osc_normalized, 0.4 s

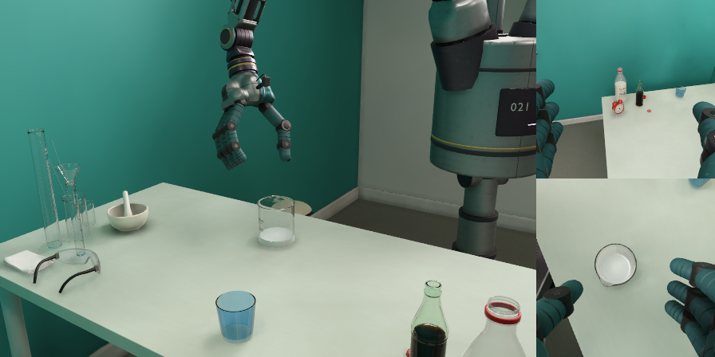R 141 -778 1090, 46 10 -88, 36 -93 8, 130, tips 0 -81 232, 37 77 234, 0 77 234, -37 77 234. L 576 -15 1329, 54 -82 -16, -84 -55 -2, 202, tips 0 120 232, 37 -117 234, 0 -117 234, -37 -117 234. Camera 1538 -988 1484, -94 16 -31, 17 98 -2

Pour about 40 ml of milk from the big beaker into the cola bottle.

[0.048, 0.036, -0.290, 0.050, 0.168, 0.144, -0.33, 0.000, 0.000, 0.000, 0.000, 0.000, 0.000, 0.000, 0.000, 0.000, 0.000, 0.000, 0.000, 0.001, -0.006, 0.001, 0.000, 0.000, 0.000, -1.00, 0.000, 0.000, 0.000, 0.000, 0.000, 0.000, 0.000, 0.000, 0.000, 0.000, 0.000, 0.000]
